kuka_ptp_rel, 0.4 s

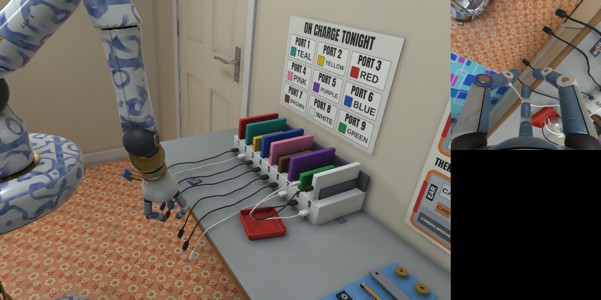R joints 24 41 -6 133 -82 -19 44, 405 -123 812, 26 15 -95, 95 15 29, 28, tips 0 -22 146, 19 11 146, -19 11 147. Torso joints 577. Base. Camera 198 -784 1367, 42 77 -47, 89 -46 4

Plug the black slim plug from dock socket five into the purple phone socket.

PTP_REL {A1 -0.20, A2 1.07, A3 -0.23, A4 -0.22, A5 2.24, A6 -0.38, A7 -2.24}
GRIP(27.7)
